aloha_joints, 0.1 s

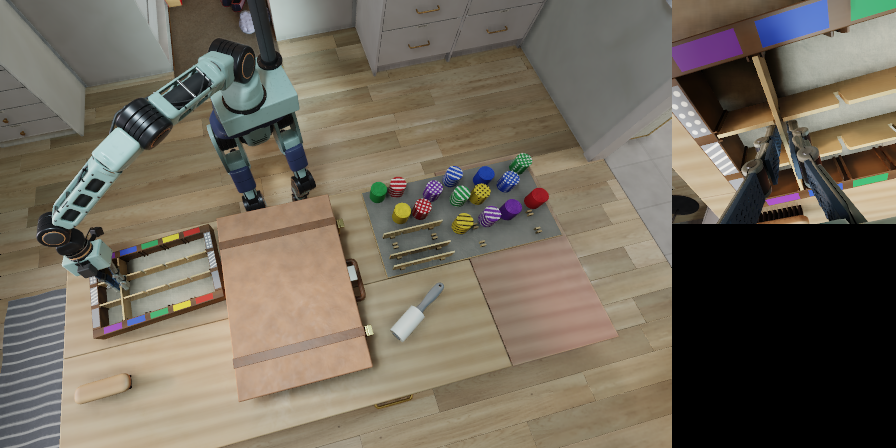R joints 46 67 -35 59 56 59 -81, 421 -587 53, 30 -4 -95, 13 99 0, 12. Torso joints 425. Base. Camera 918 -81 1116, -34 16 -93, 43 90 -1
[0.801, 1.176, -0.609, 1.027, 0.977, 1.030, -1.419, 0.09, 0.425, 0.000, 0.000, 0.000]

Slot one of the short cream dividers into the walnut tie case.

[0.801, 1.176, -0.609, 1.028, 0.977, 1.029, -1.418, 0.14, 0.425, 0.000, 0.000, 0.000]
